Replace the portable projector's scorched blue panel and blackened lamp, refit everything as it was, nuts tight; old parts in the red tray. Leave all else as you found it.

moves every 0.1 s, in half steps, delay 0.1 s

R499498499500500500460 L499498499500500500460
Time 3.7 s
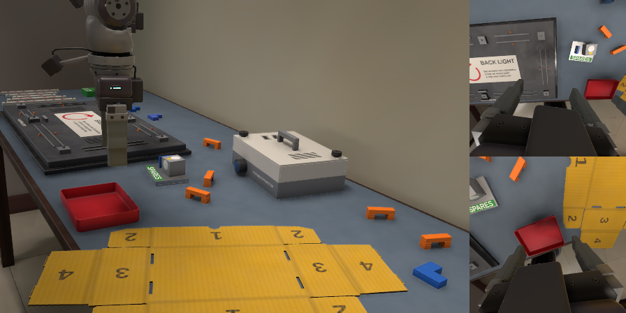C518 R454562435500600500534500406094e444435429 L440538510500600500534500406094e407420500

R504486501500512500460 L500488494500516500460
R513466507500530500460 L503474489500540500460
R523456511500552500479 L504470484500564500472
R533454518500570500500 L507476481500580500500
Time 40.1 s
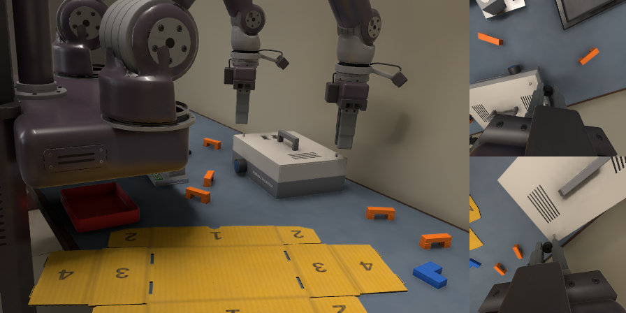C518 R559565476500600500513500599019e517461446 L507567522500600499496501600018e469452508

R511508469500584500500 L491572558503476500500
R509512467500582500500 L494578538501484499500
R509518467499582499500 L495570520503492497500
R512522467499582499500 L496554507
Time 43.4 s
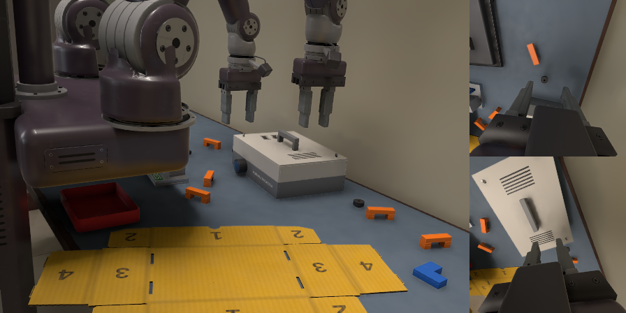C518 R542556485501600499596500529033e506454446 L506570538500600500592500540057e470456518

R451512550500480500500 L499482507500584500500
R471524530501488501500 L499482507500584500500
R486518514 L500484506500584500500
R494504503501498501500 L500484506500582500500
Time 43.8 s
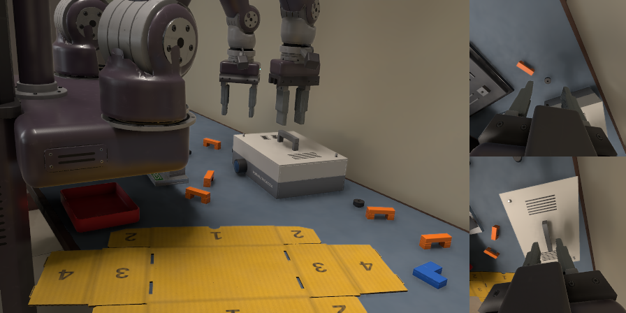C518 R533560495501600499592500540033e502456453 L506566540500600500597500477057e468455518

L499486507500582500500
L499488507501584499500
R499500499 L499492507503582500500
L499496507501574501500
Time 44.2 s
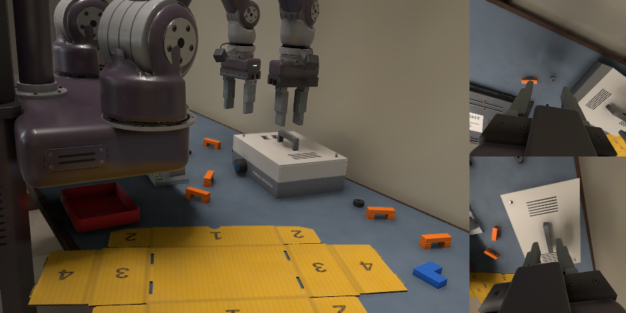C518 R533560495500600499591500540033e502456453 L506564542501600500565499424057e466453518

L500498503500546500500
hold
hold
hold
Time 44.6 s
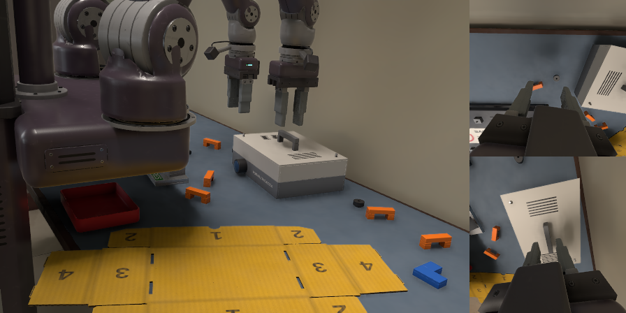C518 R533560495500600499591500541033e502456453 L506564543500600500542500409057e466453519

R500504500500500500494
R503512500
R501522499
R499528499
R499530499
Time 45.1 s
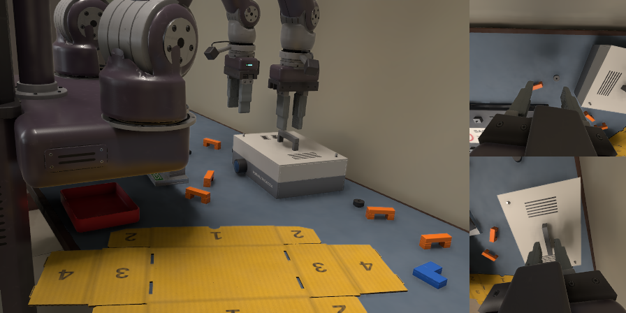C518 R534563495500600499591500541027e503458455 L506564543500600500542500409057e466453519

R500530500
R499524499
R499516499
hold
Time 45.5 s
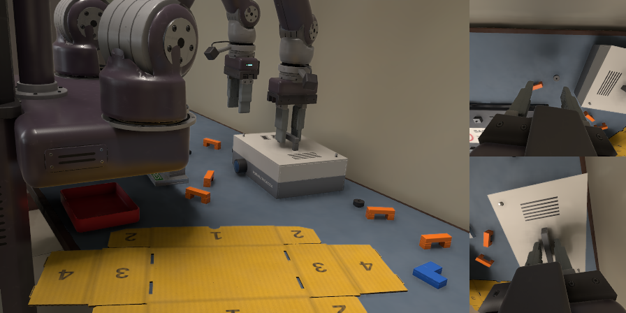C518 R534569496500600499591500541027e505461457 L506564543500600500542500409057e466453519

hold
hold
hold
R500500497500500500473
hold
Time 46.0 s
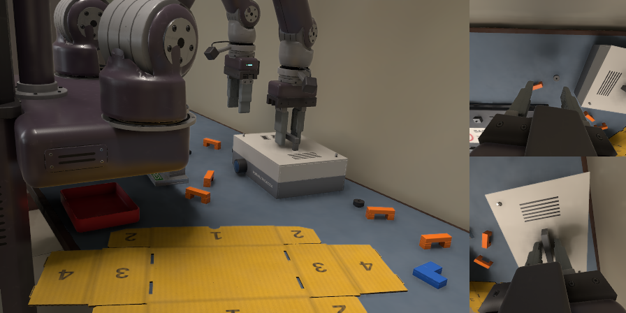C518 R533570496500600499591500541027e505462457 L506564543500600500542500409057e466453519

R499498499
hold
hold
hold
hold
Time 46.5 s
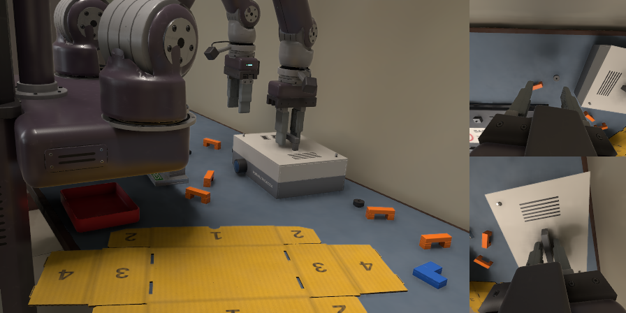C518 R533570495500600499591500541011e505462457 L506564543500600500542500409057e466453519

hold
hold
R499490499
R499476499
R499456499 L499498499
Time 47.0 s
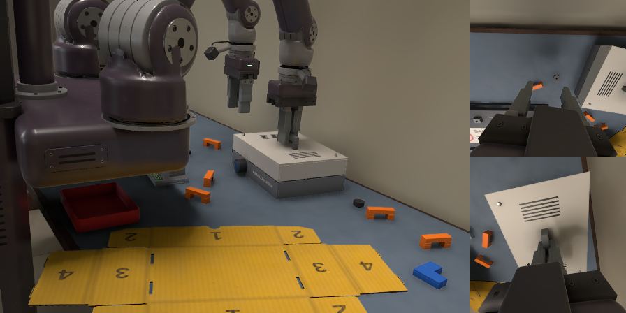C518 R533569495500600499591500541011e505462457 L506564543500600500542500409057e466453519

R498436493 L500496497
R501432467500504500500 L511486483
R502438435500508500500 L525476463
R501460409500512500500 L544480440
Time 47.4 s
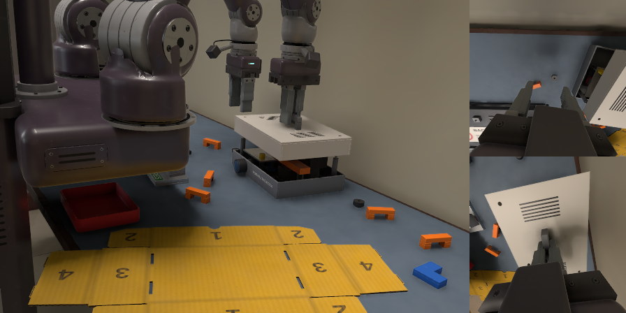C518 R533557491500600500592500539011e502455451 L508562540500600500542500409057e466453518

R502478394500514500500 L558488420
R502492388500514500500 L565498412
R501498387497514500500 L566504411
R501502387497514500500 L568508410
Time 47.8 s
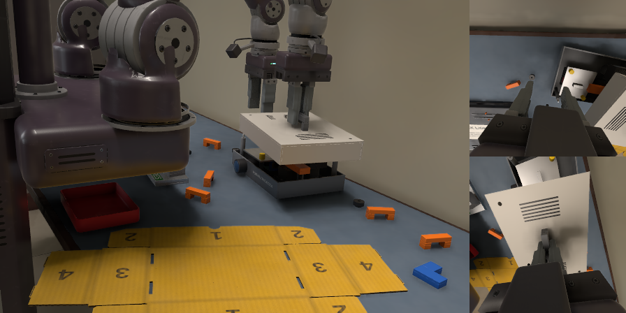C518 R534553469500600501596500529011e498446437 L520560524500600500542500409057e472453510

R501504390497514500500 L568510410499500501500
R501506390497514500500 L566514411
R499510388497514500500 L565518412
R499512388499514499500 L563522417
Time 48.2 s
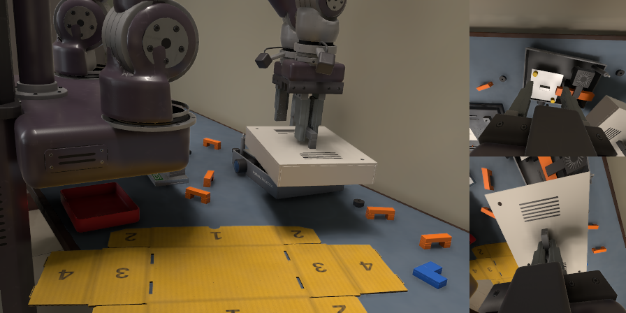C518 R534554445500600500598500519011e496443425 L535563504498600501542501409057e482460500

R501512387499514499500 L557526424
R501514390497514500500 L540532444
R498516390497514500500 L523534467
R499516391497514500500 L511520486
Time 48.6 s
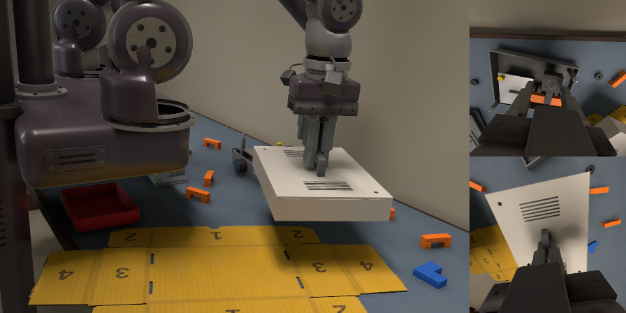C518 R534558421500600501600500509011e495442416 L546569490498600501542501409057e490469492

R499518391497514500500
R501522390496514499500
R499524391496514499500 L499500501
R501526392497514500500
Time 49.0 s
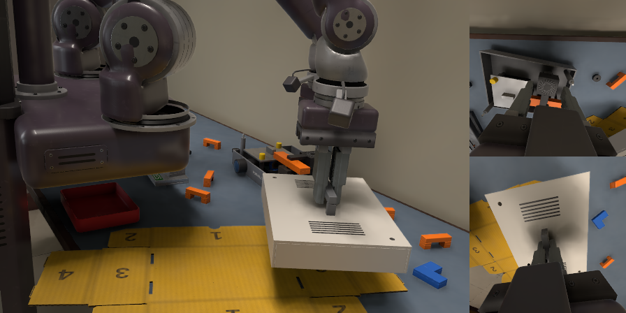C518 R535563397500600501600500499011e499444406 L547571489499600500542500409057e492471491

R499530394497514500500
R499536400497512500500
R500540411497510500500
R497540434497508500500
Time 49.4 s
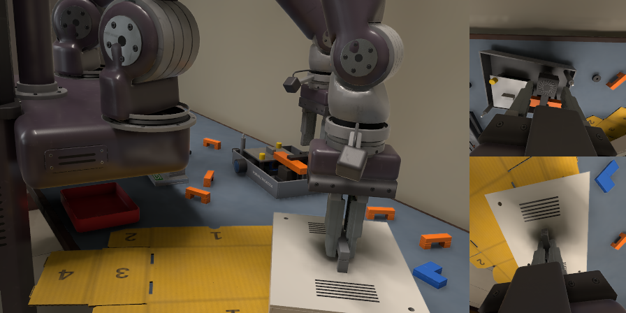C518 R535571375500600501599500489011e506450393 L547571489499600500542500409057e492471491

R496538458497506500500
R498530479
R500520494
R499510499
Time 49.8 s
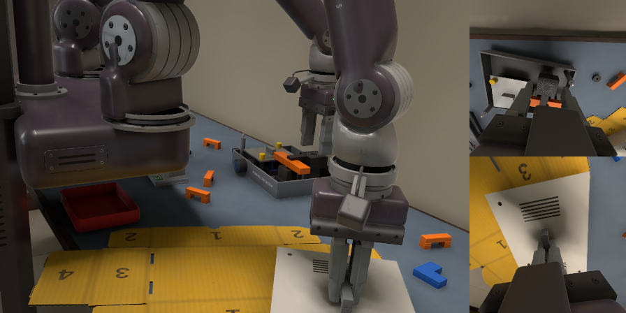C518 R535579367499600500599501486011e511457385 L547571489499600500542500409057e492471491

L497498500
hold
hold
R499504501500500500517 L497506500
L497514500
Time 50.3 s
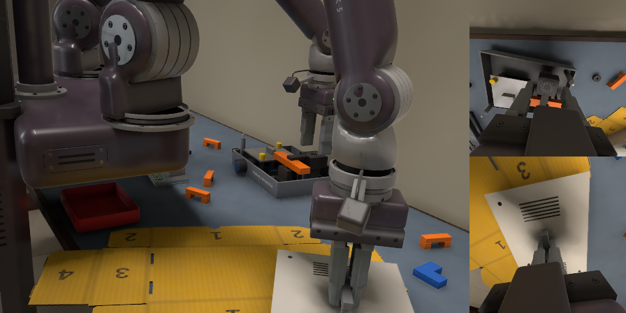C518 R535579367500600500599500486011e511458384 L547571489499600500542500409057e492471491

L497524500
L497528500500500497500
L497526500
L497520500
